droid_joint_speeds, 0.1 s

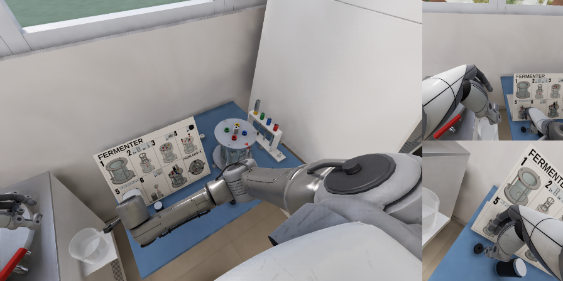R joints 36 17 -80 85 0 -74 95, 556 20 837, 0 1 -100, 100 -9 0, 39, tips 14 23 134, 26 79 135, 7 79 135, -11 44 72. L joints 50 80 -85 134 4 -42 132, 538 204 1122, 12 -56 -82, -98 -21 0, 18, tips 16 -27 122, 18 -75 123, 7 -47 80, -11 -43 71. Torso joints 921. Base. Head -34 48. Camera 121 -42 1618, 55 -37 -74, -56 -83 0

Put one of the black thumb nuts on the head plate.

[-0.10, -0.12, -0.05, -0.26, -0.12, 0.10, 0.12, 0.62, 0.000, 0.000, 0.000, 0.000, 0.000, 0.000, 0.000, 0.000, 0.000, 0.000, 0.000, 0.000, 0.00, 0.01, 0.00, 0.00, 0.00, 0.01, 0.00, 0.83, 0.000, 0.000, 0.000, 0.000, 0.000, 0.000, 0.000, 0.000, 0.000, 0.000, 0.000, 0.000, -0.001, 0.000, 0.000, 0.00, 0.00, 0.00]
